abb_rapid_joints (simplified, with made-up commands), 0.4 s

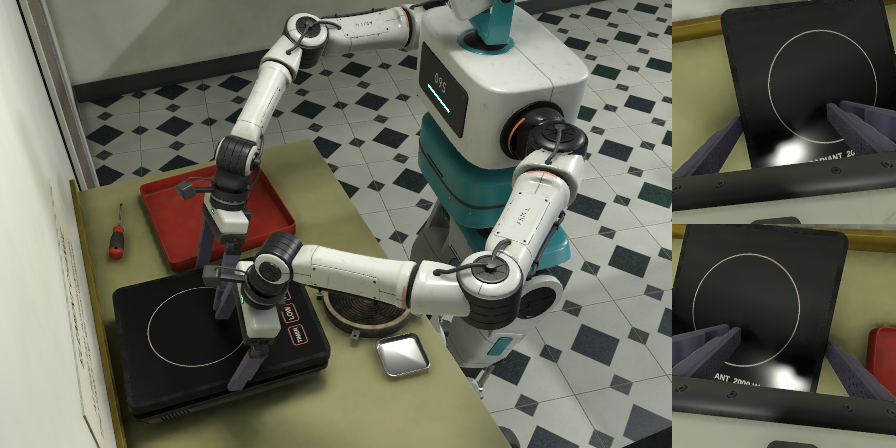R joints 97 -5 -116 55 -78 51 54, 621 89 101, 32 23 -92, 12 -97 -20, 128. L joints 84 48 -90 85 -98 63 39, 614 247 102, 35 -17 -92, -3 -98 18, 127. Torso joints 363. Base. Camera 645 972 1035, -22 -71 -68, -96 29 0
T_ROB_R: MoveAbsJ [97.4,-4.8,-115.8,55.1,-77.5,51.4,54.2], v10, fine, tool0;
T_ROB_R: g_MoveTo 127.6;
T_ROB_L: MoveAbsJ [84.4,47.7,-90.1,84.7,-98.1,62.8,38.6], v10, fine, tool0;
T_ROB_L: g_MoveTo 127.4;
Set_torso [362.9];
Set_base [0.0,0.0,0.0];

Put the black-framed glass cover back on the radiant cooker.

T_ROB_R: MoveAbsJ [96.0,-5.0,-113.4,55.4,-76.0,48.4,51.6], v80, fine, tool0;
T_ROB_R: g_MoveTo 121.0;
T_ROB_L: MoveAbsJ [82.9,47.1,-88.6,85.0,-94.6,59.6,35.9], v80, fine, tool0;
T_ROB_L: g_MoveTo 120.7;
Set_base [0.1,0.1,0.0];
